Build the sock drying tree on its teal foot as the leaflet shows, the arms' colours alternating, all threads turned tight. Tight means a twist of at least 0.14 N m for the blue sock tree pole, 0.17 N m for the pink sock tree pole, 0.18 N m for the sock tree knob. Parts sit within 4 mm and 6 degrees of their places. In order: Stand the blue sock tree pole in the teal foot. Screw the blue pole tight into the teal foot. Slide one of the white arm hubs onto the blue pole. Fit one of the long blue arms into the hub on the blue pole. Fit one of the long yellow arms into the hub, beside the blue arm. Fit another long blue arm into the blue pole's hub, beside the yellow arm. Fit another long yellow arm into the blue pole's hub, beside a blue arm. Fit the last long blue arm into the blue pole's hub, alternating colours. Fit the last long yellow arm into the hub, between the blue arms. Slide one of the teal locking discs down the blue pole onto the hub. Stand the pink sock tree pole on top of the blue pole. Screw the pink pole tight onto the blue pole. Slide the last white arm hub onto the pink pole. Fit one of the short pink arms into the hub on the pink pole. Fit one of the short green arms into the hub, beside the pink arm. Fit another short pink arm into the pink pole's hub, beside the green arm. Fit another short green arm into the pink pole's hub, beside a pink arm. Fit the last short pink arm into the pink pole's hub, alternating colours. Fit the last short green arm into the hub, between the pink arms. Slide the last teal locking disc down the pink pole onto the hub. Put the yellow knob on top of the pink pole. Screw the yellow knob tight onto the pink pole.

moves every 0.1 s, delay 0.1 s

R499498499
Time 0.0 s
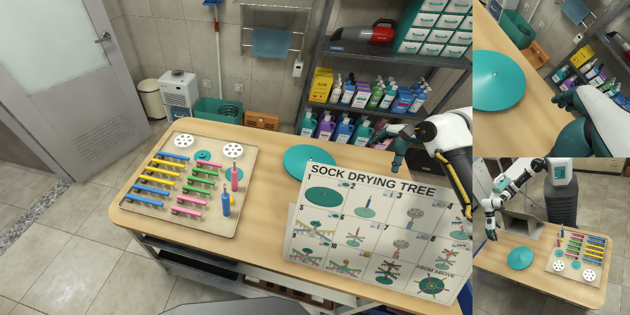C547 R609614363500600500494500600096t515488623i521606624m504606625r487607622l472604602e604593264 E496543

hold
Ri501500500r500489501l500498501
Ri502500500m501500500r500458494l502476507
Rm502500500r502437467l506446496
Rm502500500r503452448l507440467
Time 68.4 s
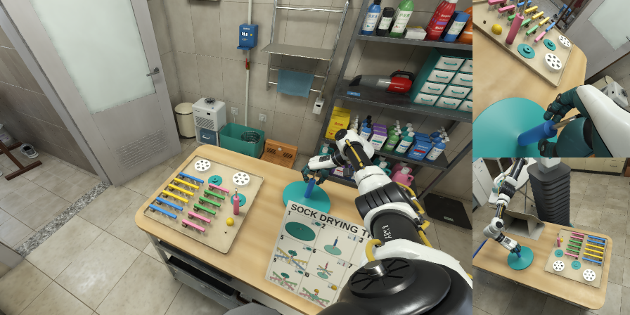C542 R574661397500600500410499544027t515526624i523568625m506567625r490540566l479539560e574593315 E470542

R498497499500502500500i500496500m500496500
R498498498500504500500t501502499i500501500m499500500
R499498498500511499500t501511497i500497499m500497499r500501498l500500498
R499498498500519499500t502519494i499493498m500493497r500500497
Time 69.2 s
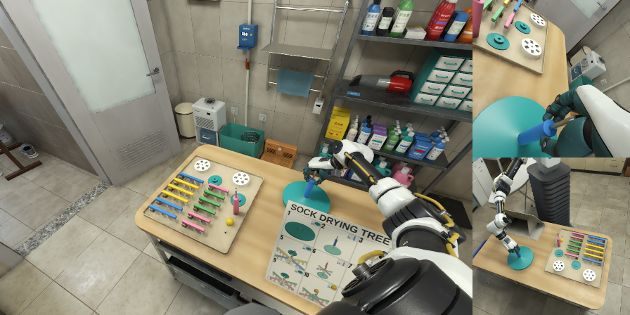C542 R574661397501600500438501578017t513531624i524563625m506562624r491540562l479539556e587593301 E470542

R498497499500533501500t504519494i498491497r499500497l500500498
R498497499500533500500t505518494m500493497r499500497l500500498
R497497500501534500500t505516495i499492498r500501497l500501498
R497497500501536499500m500494498l500501498
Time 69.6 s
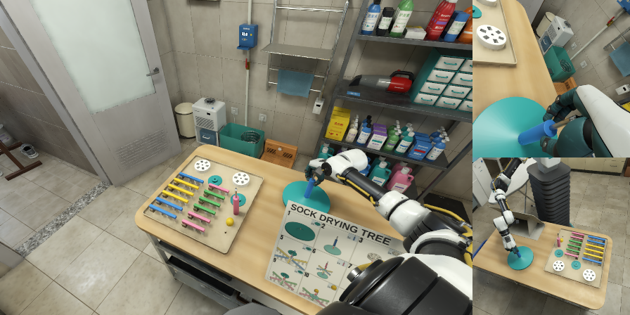C542 R574661396500600499471501596017t513531624i523564625m505562624r490540559l479540553e590594296 E470542

R498497500501537500500t505515496
R498497500500541500500t505514496i499493498r499501499l500501499
R498497500500548499500l500501499
R498497500500543499500t504513496m501495498r500501499
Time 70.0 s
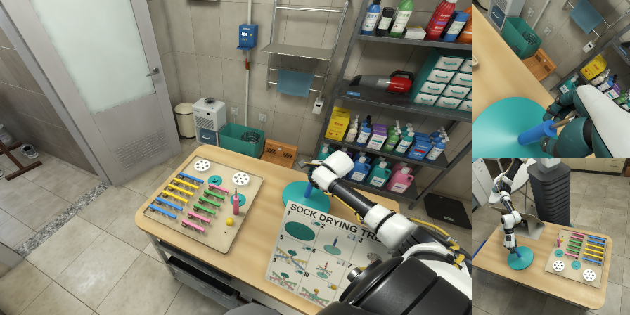C542 R574661396499600500522500598017t514531624i523564625m505562625r490541557l478541552e586601293 E470542

R498497500500525499500t504512497i499494498r500502499
R498497501m500495498
hold
hold
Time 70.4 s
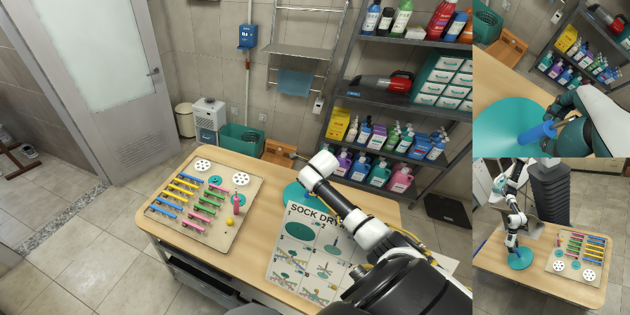C542 R574661396500600500550500587018t514531624i523564625m506563625r490543556l478542551e577609295 E470542

R498497500500497500500t504509498i499496499m500496499
R498497500500492500500t501503500i500498500m500499500
R498497500500475500500t500499500i500501500m500501500
R498498500500458499500t500497500i500503500m500503500
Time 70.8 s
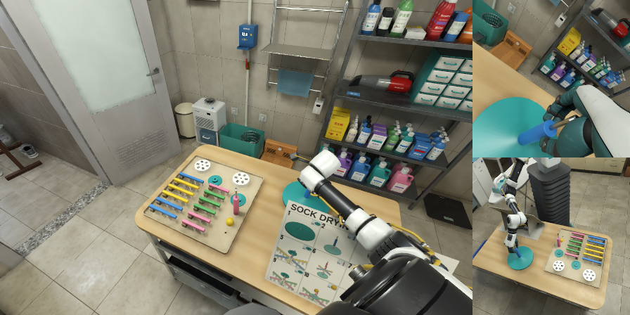C542 R574661396500600500544500590019t514530624i523565625m506564625r490543556l478542551e579609294 E470542

R500498500500454500500t500497500
R501498500500458500500i500501500
R501498499500464500500
R501498499500466500500t500499500m500501500r500499502l500499501
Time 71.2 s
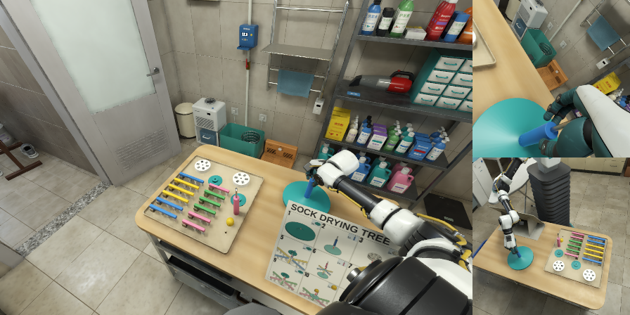C542 R574661397500600500488500599025t513527624i523567625m506566625r490543556l478542551e589598294 E470542

R501498499500467500500t501499500l500499502
R500498500500468500500i500501500r500497503l501498503
R499498500500468500500m501501500r500498506l501499505
R498498499500468500500
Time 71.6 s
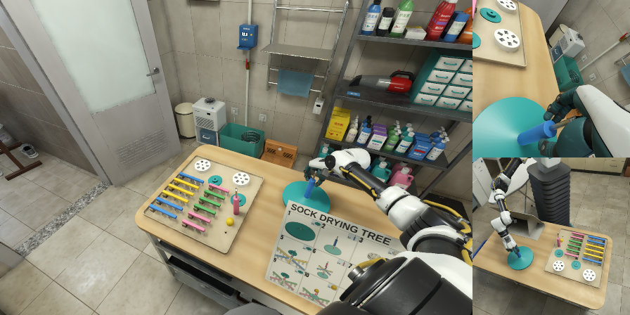C542 R574661397501600500447500585026t514526624i523567625m506567625r490540559l478540554e589593298 E470542

R498497499500469501500r500500504l500500502
R499497499500471500500r500500502l500500502
R499498499500471500500r500500502
R498498498500477500500r500500502l500500502
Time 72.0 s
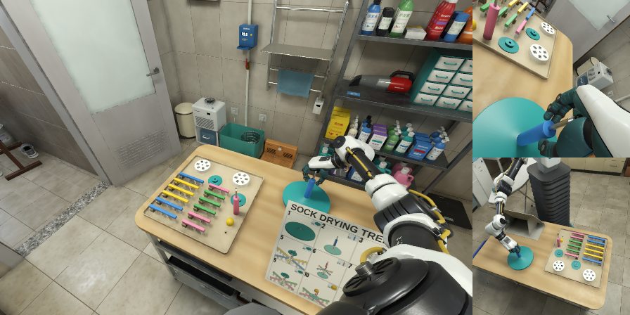C542 R574661397500600500418500558027t514526624i523568625m507568625r490540564l478539558e581594307 E470542

R496498497500487500500
hold
Rt501500500
R500497497500500500500
